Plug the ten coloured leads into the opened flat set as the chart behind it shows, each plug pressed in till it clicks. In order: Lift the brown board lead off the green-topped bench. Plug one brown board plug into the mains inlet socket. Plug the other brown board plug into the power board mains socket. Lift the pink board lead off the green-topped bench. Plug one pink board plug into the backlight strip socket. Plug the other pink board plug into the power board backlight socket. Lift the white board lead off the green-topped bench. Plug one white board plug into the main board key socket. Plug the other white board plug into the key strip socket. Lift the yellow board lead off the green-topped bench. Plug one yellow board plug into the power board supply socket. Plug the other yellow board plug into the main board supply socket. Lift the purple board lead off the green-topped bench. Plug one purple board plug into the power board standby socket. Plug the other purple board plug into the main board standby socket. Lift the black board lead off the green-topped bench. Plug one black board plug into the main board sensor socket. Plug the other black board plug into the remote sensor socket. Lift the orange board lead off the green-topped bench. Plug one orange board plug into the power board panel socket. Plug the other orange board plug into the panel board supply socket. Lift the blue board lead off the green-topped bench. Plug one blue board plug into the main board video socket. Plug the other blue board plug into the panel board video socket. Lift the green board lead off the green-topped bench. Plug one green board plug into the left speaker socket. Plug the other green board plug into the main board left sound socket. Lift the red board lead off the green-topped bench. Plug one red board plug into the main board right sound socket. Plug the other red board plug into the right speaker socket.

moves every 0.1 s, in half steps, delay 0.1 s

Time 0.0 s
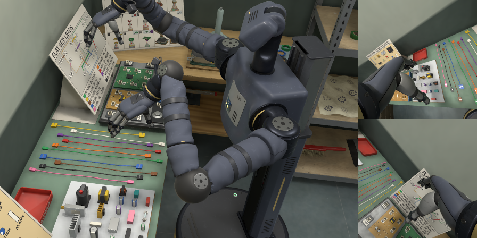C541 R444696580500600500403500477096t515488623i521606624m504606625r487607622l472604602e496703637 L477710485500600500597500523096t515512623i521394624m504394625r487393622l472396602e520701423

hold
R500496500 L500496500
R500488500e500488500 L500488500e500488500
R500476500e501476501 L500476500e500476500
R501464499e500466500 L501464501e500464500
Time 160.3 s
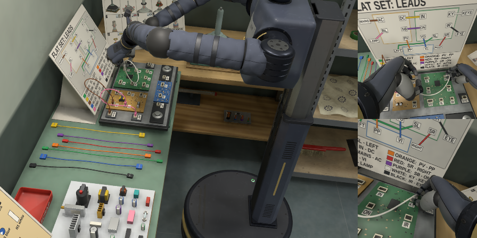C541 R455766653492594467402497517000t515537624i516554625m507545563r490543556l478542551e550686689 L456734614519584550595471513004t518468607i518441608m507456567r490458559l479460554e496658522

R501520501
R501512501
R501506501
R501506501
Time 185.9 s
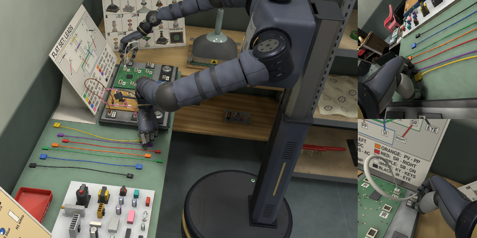C541 R457767668495592461400499510012t515528624i516566625m507544574r490540566l479539559e557695689 L482784546500600500481500598017t517476606i517430607m506457574r490460566l478461559e504698508

hold
R500500500 Lt500498500i500499500
hold
R501500501 Lt500499500
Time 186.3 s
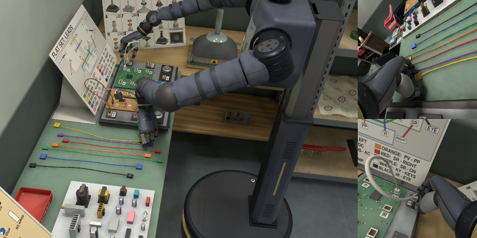C541 R457767667495592461400499510012t515528624i516566625m507544574r490540566l479539559e557695689 L483784546500600500481500598011t517471606i517431607m506457574r490460566l478461559e504698508

Lt500498500
R500500500 Lt500498500i500499501
R499500499 Lt500498500
hold
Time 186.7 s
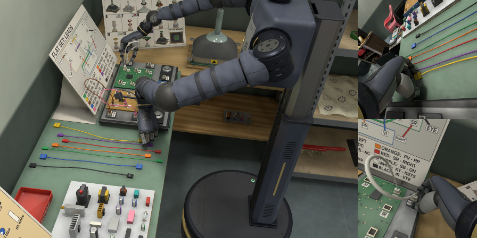C541 R457767668495592461400499510012t515528624i516566625m507544574r490540566l479539559e557695689 L482784546500600500481500598010t517469606i517430607m506457574r490460566l478461559e504698508

hold
Lt500499500
Lt500502499i500501500m500500499
Lt500500499i500504500m500500497r500500498l501500498
Lt500499500i500504501m501500500r501500500l501500500
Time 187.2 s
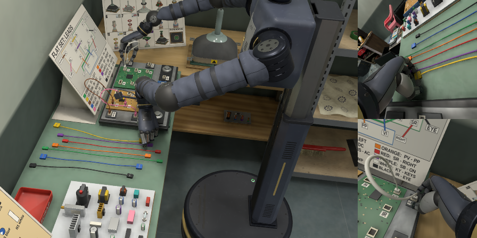C541 R457767668495592461400499510012t515528624i516566625m507544574r490540566l479539559e557695689 L482784546500600500481500598010t517468606i517430607m506457574r490460566l478461559e504698508

Lm500500501r500500501
Li500499501
Lt500501500i500500501
Li500503499r500500499
Lt501499499i501505499m500500497r500500497l500500498
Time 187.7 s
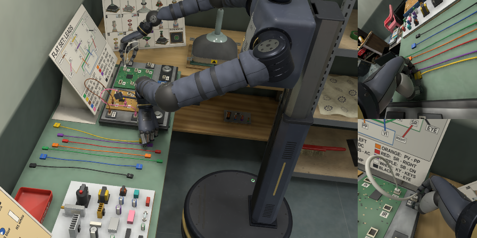C541 R457767668495592461400499510012t515528624i516566625m507544574r490540566l479539559e557695689 L482784546500600499481500598009t517468606i517431607m506457574r490460566l479461559e504698508

Lt500496498i501507498
Lm500500497r500500497l501500497
Lm500500497r500500497
Lm500500497r500500497l501500498
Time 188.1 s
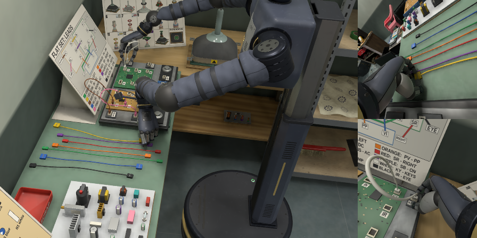C541 R457767668495592461400499510012t515528624i516566625m507544574r490540566l479539559e557695689 L482784546500600500481500598007t518467605i517434607m506457571r490460563l479461556e504698508

Lm500500497r500500497l500500498
Li501505499m500500497l500500498
Lm500500497r500499497l500500498
R498494504t500499500 L501502501m500500497l500499498
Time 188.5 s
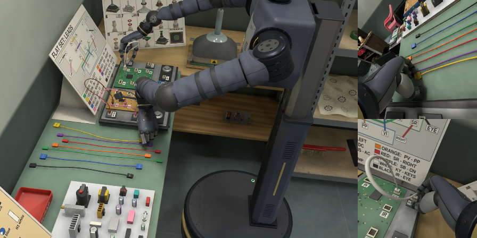C541 R457767668495592461400499510012t515528624i516566625m507544574r490540566l479539559e557695689 L483784546500600500481500598007t517467605i518434607m506457566r490460559l479460554e504698508

R501482510 L501498501
R502462517 L500494500t501496499m500499498r500499498l500499499
R504444523 L500490500
R508428527 L500484500
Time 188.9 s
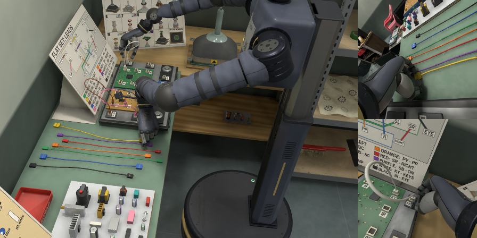C541 R457762670495592461400499510013t515527624i516566625m507544574r490540566l479539559e559691692 L483783546500600500481500598007t518468606i518434607m506456563r490459557l478459552e504697507

R511416528 L500480500t500495498i500506498m500499499r499499499l500499499
R511410528 L500476500
R511410528 L500472500
R510420526 L500468500
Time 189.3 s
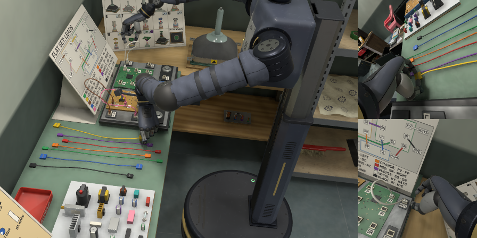C541 R459744676495592462400498510013t515527624i516566625m507544574r490540566l479539559e564682697 L483778546500600500481500598008t518468606i517434607m506455562r490458556l478458551e503695506

R509440519 L500462500
R505460512 L500462500
R503478506 L500468500
R501490504 L501480499
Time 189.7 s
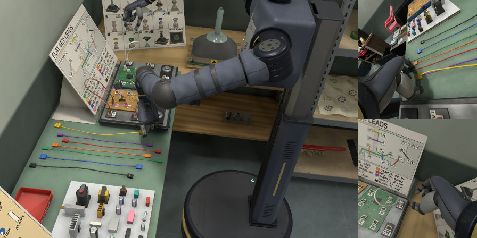C541 R461732680495592462400498510013t515527624i516566625m507544574r490540566l479539559e567678698 L483771546500600500481500598008t518468606i517435607m506455562r490458556l478458551e501691503

L500490500
hold
hold
hold
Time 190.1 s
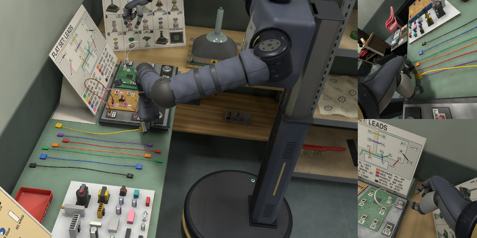C541 R461731681495592461400499510013t515527624i516566625m507544574r490540566l479539559e567678698 L483769546500600500481500598008t518468606i517435607m506455562r490458556l478458551e501690503

R500500482e500492503 L501482499500502503500e493482498
R502500460 L501460499500506506500e485460495
R503498438 L501436499500508506500e479434492
R505498415 L504416499500512506500e476410494
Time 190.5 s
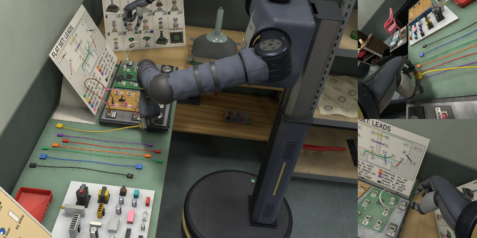C541 R461731673495592461400499510013t515527624i516566625m507544574r490540566l479539559e567677699 L483761546497600500485500599008t518468606i517435607m506455562r490458556l478458551e498682502

R506500398501500499500 L507402499500514508500e477386499
R505500388 L507396499499514511500e484374503
R505500386 L507392499498514510500e496382501
R505498386501500499500 L507390499498514510500e504392499
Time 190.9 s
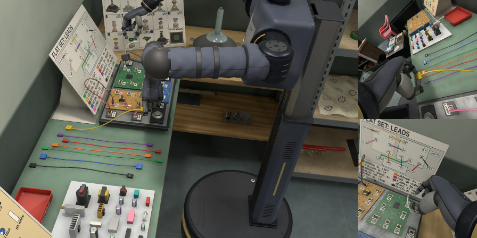C541 R462731649495592462400499510013t515527624i516566625m507544574r490540566l479539559e563680697 L484738546489599500496499600008t518468606i517435607m506455562r490458556l478458551e495657501

R505500386 L506390500500514508500e511392498
R505500383 L504394499500514508500e521386503
R505502386503500500500 L503394497499512511500e527400494
R503500387 L500392497499510511500e535404491
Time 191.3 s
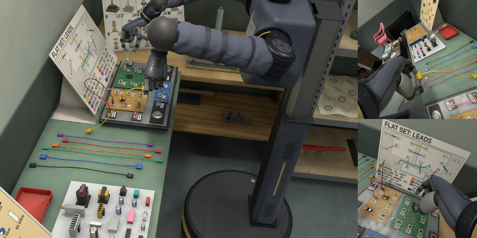C541 R463731625496593464400499510013t515527624i516566625m507544574r490540566l479539559e553685691 L485715545481598502506499600008t518468606i517435607m506455562r490458556l478458551e499633501

R505500386 L495394494499508511500e540406488
R506500384501500499500 L491394492499504514500e543416485
R506500384 L488394492501502516500e550418487
R504500384 L486394491502500514500e552424483
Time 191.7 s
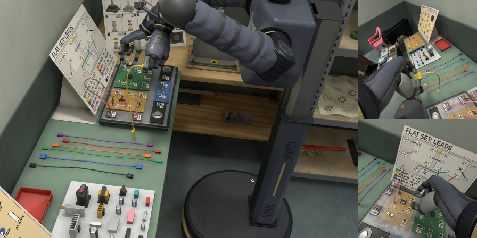C541 R464731599496593465400500510013t515527624i516566625m507544574r490540566l479539559e539693679 L482691544471596503510500599008t518468606i517435607m506455562r490458556l478458551e509614498

R505500386501500499500 L486396491502500514500e556428485
R505500391503500500500 L486400491501500516500e559434490
R503500411 L488416492501498513500e547454490
R502498436 L492438494501498510500
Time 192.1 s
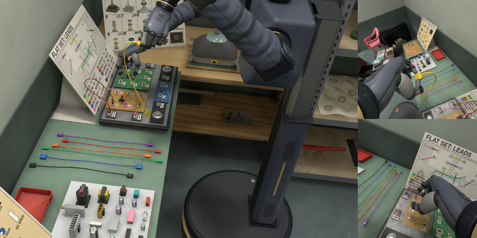C541 R465731577496594466400500510013t515527624i516566625m507544574r490540566l479539559e528698663 L479670542461592504510500600008t518468606i517435607m506455562r490458556l478458551e521601495

R502500463 L493462498500500506500
R501500480 L494480500
L499492501500500503500
R500500497
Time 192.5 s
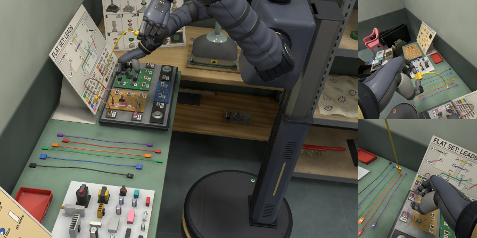C541 R465731571496594466400500510013t515527624i516566625m507544574r490540566l479539559e525699658 L478664542458591504509500600008t518468606i517435607m506455562r490458556l478458551e523599493

hold
hold
hold
hold
